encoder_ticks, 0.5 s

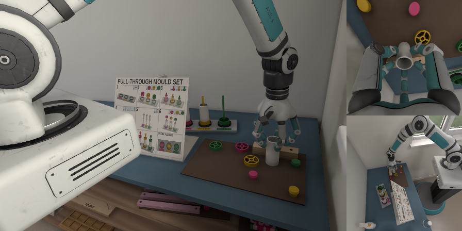R joints 16 53 93 0 34 -57, 606 -156 89, 0 0 -100, 76 65 0, 51, tips 0 -34 147, 32 -10 147, 20 27 146, -20 27 146, -32 -10 146. Torso joints 684. Base. Camera -2 -375 495, 61 67 -42, 68 -72 -13
2231,2650,3101,2052,2439,1402,51,0,-34,147,32,-10,147,20,27,146,-20,27,146,-32,-10,146,684,0,0,2048

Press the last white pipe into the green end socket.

2232,2650,3104,2052,2438,1401,37,0,-27,147,25,-8,147,15,21,146,-14,21,146,-24,-8,146,684,0,0,2048
